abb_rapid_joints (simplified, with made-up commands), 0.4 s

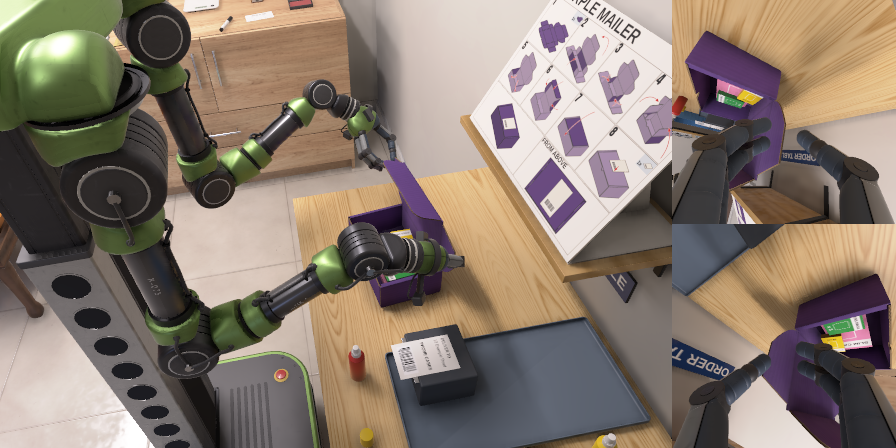R joints -4 -8 125 1 -52 -140, 551 -128 174, 46 46 -76, -86 43 -26, 27, tips 0 -23 146, 12 21 147, -12 22 147. L joints 24 -3 118 30 -66 -150, 539 253 161, 38 -65 -66, 83 55 -7, 28, tips 0 23 146, 12 -22 147, -12 -22 147. Torso joints 637. Base. Camera 290 -781 945, 7 73 -68, 98 -17 -8
T_ROB_R: MoveAbsJ [-3.7,-8.0,125.2,1.2,-51.8,-140.0], v10, fine, tool0;
T_ROB_R: g_MoveTo 27.3;
T_ROB_R: Set_thumb [0.0,-22.8,145.7];
T_ROB_R: Set_index [11.5,21.3,146.8];
T_ROB_R: Set_middle [-11.5,21.7,146.6];
T_ROB_L: MoveAbsJ [23.6,-3.1,118.1,30.3,-66.5,-149.8], v10, fine, tool0;
T_ROB_L: g_MoveTo 27.6;
T_ROB_L: Set_thumb [0.0,22.8,145.6];
T_ROB_L: Set_index [11.5,-21.9,146.7];
T_ROB_L: Set_middle [-11.5,-21.9,146.6];
Set_torso [637.5];
Set_base [0.0,0.0,0.0];

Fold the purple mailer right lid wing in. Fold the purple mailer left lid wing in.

T_ROB_R: MoveAbsJ [10.7,4.5,109.3,34.8,-63.2,-155.7], v400, fine, tool0;
T_ROB_R: g_MoveTo 27.0;
T_ROB_R: Set_index [11.5,21.8,147.3];
T_ROB_R: Set_middle [-11.5,21.6,147.1];
T_ROB_L: MoveAbsJ [26.2,-0.5,115.0,38.3,-66.7,-158.7], v80, fine, tool0;
T_ROB_L: g_MoveTo 27.7;
T_ROB_L: Set_thumb [0.0,22.4,145.4];
T_ROB_L: Set_index [11.5,-21.2,146.6];
T_ROB_L: Set_middle [-11.5,-22.0,146.5];
Set_base [-0.1,0.0,0.0];
